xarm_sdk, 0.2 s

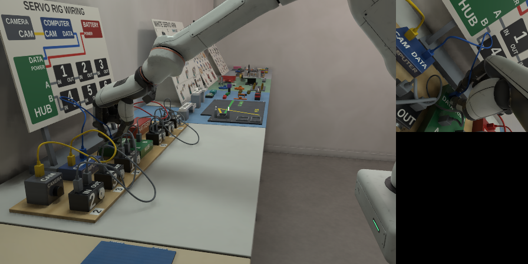R 834 -89 61, 18 -32 -93, 98 10 15, 0, tips 32 60 175, 31 88 178, 8 53 98, -14 52 85, -30 52 79. Base. Camera 402 775 344, 21 -94 -28, -98 -22 1
arm.set_servo_cartesian([834.0, -89.0, 60.8, 170.6, 19.1, 92.7])
arm.set_gripper_position(0)
arm.move_thumb(32.0, 59.9, 175.0)
arm.move_index(31.3, 87.6, 178.5)
arm.move_middle(7.9, 52.5, 97.7)
arm.move_ring(-13.9, 52.2, 85.1)
arm.move_little(-30.0, 52.2, 79.4)
base.move(0.0, 0.0, 0.0)

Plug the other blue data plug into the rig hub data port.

arm.set_servo_cartesian([833.0, -88.0, 59.3, 170.8, 19.2, 92.8])
arm.set_gripper_position(53)
arm.move_thumb(34.5, 40.1, 179.1)
arm.move_index(31.3, 92.5, 178.5)
arm.move_ring(-14.0, 51.5, 85.7)
arm.move_little(-29.1, 52.3, 79.4)
